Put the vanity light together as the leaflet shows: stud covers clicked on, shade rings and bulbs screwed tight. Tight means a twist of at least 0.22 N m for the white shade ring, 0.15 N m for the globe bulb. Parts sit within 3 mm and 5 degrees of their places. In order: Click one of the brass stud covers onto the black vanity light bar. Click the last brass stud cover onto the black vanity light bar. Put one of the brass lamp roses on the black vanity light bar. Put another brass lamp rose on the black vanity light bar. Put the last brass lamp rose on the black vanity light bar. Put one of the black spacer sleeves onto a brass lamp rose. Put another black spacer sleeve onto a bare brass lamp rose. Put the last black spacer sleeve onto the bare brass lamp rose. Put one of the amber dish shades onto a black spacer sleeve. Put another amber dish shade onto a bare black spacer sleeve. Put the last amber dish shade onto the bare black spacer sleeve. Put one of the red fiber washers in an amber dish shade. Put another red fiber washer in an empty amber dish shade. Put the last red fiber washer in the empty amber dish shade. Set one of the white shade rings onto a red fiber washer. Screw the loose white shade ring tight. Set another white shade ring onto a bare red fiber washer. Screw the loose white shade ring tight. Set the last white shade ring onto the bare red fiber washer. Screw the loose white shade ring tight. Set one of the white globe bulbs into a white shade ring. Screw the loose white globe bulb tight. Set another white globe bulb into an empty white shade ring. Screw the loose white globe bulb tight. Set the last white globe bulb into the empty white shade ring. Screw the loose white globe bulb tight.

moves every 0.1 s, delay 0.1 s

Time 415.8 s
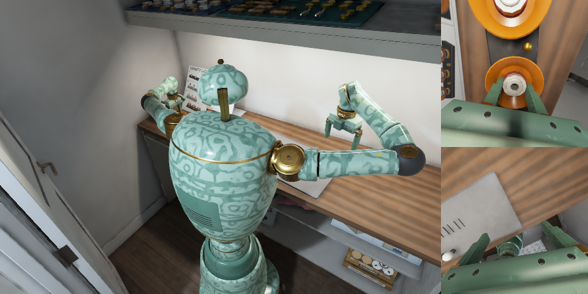C539 R599677456499600498556499417110e615639388 L407722609499600499425499434045e395655538

L500499500501552498500e499499500
L500499500501551498500
L500499500501551498500
L500499500501551498500
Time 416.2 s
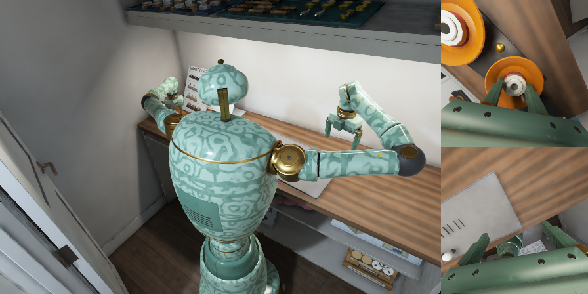C539 R599677456499600498556499417110e615639388 L407722609498600499400498505045e396655538

L500499500501543498500
L500499500501524497500
hold
L500499500500501498500
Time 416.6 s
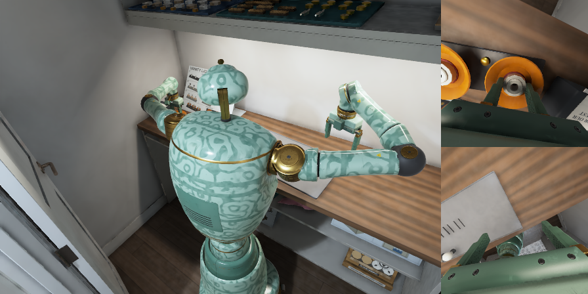C539 R599677456499600498556499417110e615639388 L407722609499600500415499552045e395656538

hold
L500499500500499498510
L500499500500499498509
hold
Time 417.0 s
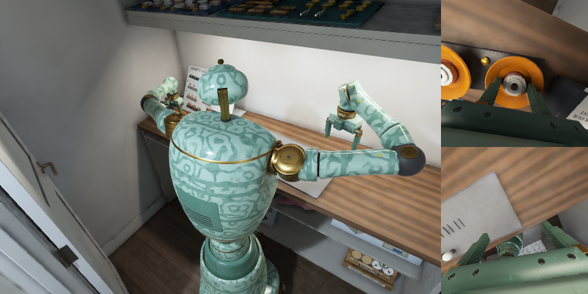C539 R599677456499600498556499417110e615639388 L407721609499600500415499552055e395656538

L500499499
L500499499500492500500
L500499499499473500500
L500500499499456500500
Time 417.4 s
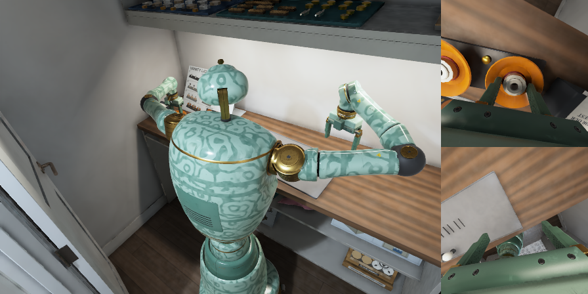C539 R599677456499600498556499417110e615639388 L407721609500600500410500544054e395656538

L500500500499449500500e501496500
L500500500499449500500
L500499499499449500500
L500500499499449500500
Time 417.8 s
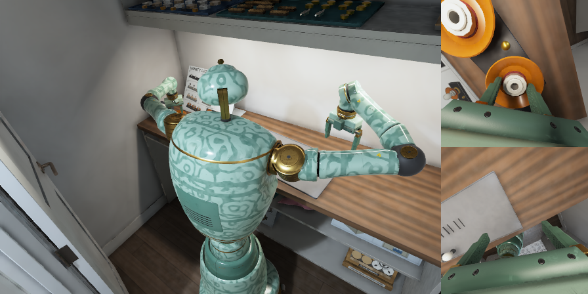C539 R599677456499600498556499417110e615639388 L407721609500600500404500471054e395655538

L500500500500449501500
L500499500499449501500
L500499499499449500500
L500500499499449500500e500496499
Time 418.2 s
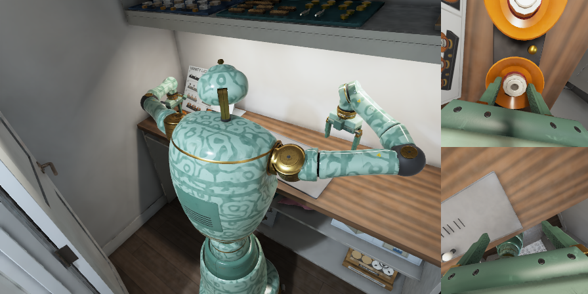C539 R599677456499600498556499417110e615639388 L407721609500600500450500413054e395655538

L499500499500448500500
L500499500499448500500
L500499500499449500500
L500500500499449500500
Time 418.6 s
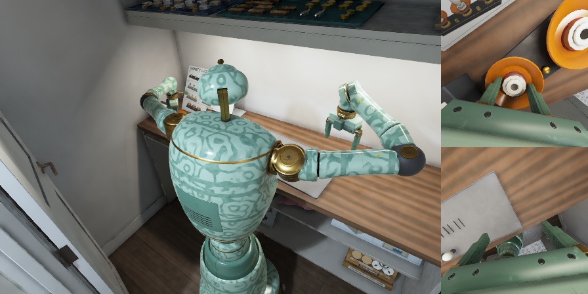C539 R599677456499600498556499417110e615639388 L407721609500600500524500403054e395654538

L499500499499449500500e501496502
L500499499499449500500
L500499500499449500500
L500500499499449501500
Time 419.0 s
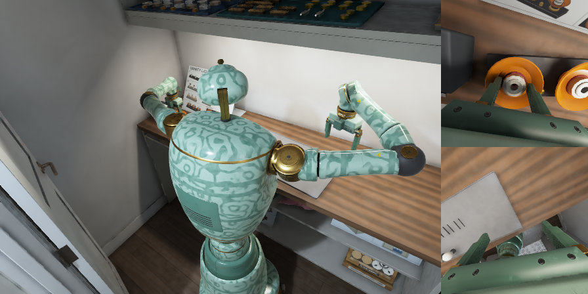C539 R599677456499600498556499417110e615639388 L407721609500600500584500446054e395653538

L500500499499449501500
L500499500500449500500
L500499500500449500500e501494501
L499499499499456500500
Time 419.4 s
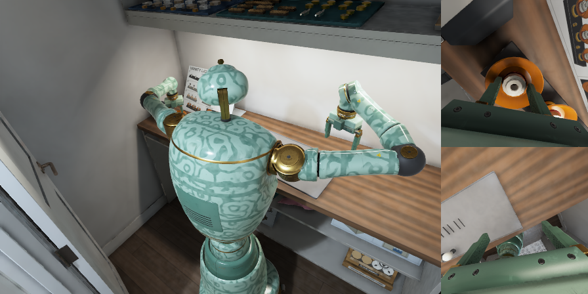C539 R599677456499600498556499417110e615639388 L407721609500600500598500519054e395652538

L500499500500476500500
hold
hold
L499499499500500499485
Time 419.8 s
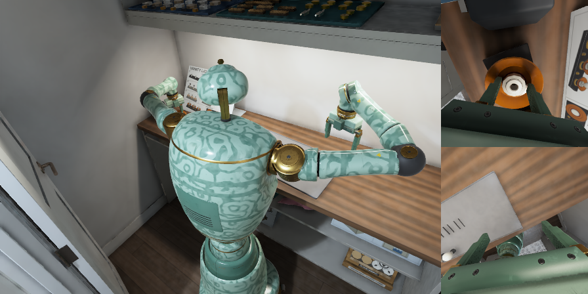C539 R599677456499600498556499417110e615639388 L407721609500600500588500548054e396651539

hold
hold
L500500500
L500500500500509500500
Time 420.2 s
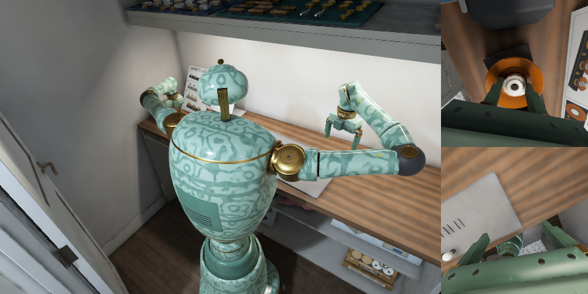C539 R599677456499600498556499417110e615639388 L407721609500600500588500548045e395651538

L500500500500529500492
L500500500501547500500
L500500500501554500500
L500500500501554500500
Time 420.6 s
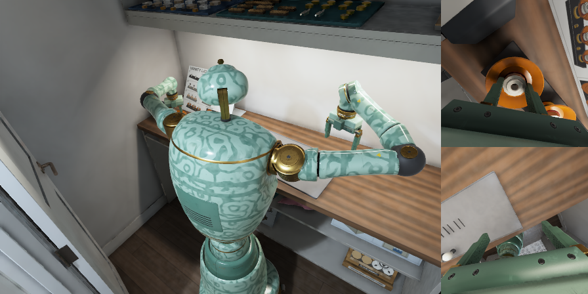C539 R599677456499600498556499417110e615639388 L407721609500600500600500502045e396652538

L500500500501554500500
L500500500502554499500
L500500500502555499500
L501500500501555499500e500498500
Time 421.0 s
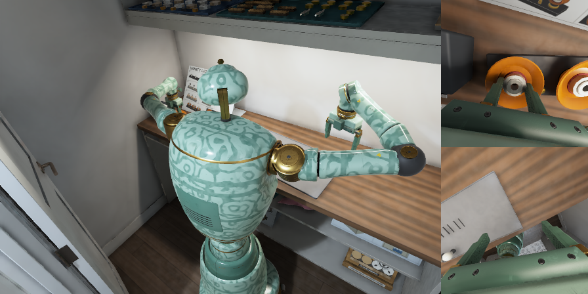C539 R599677456499600498556499417110e615639388 L407721609500600500571500429045e395653538

L501500500501555499500
L501500500501554499500
L501500500501554499500
L501500500501555499500
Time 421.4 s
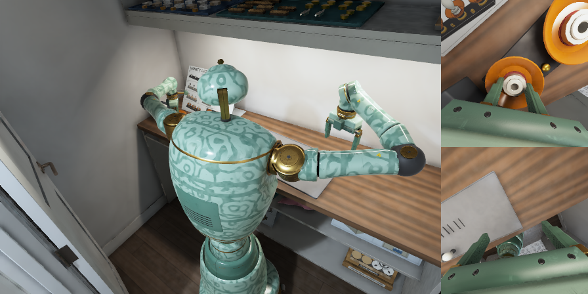C539 R599677456499600498556499417110e615639388 L407722609500600499497499400045e395654538

L501500500501555499500
L501500500502554499500
L501499500502555499500
L501499500502555498500e497499498
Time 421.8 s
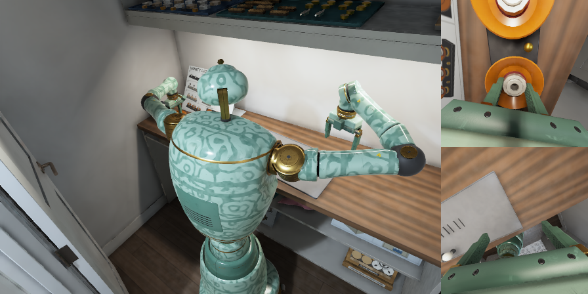C539 R599677456499600498556499417110e615639388 L407722609499600499426498433045e396655538

L501499500502554498500
L501499500502546498500
L501499499501526498500
hold
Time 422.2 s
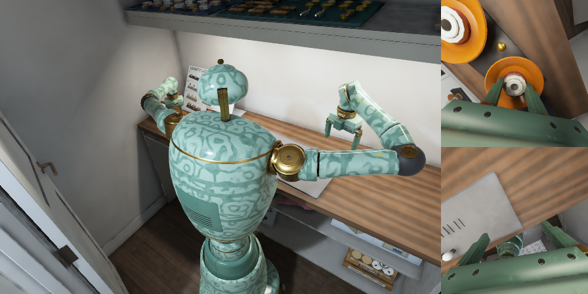C539 R599677456499600498556499417110e615639388 L407722609499600500400499495045e395655538

L500499499500504499500
hold
hold
L500499500500503499510
